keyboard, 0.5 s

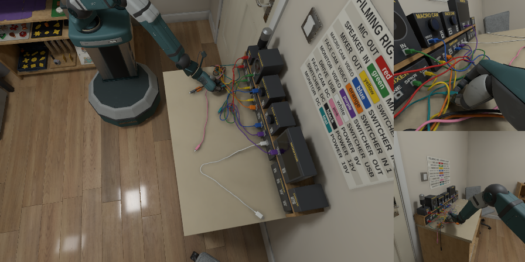R 165 978 649, 77 59 23, 28 0 -96, 0, tips 16 35 124, 16 56 125, 7 45 63. Base. Camera 996, 3 92 38, 100 -4 0

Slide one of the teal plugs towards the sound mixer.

> d9 r1 w4 q1 x1
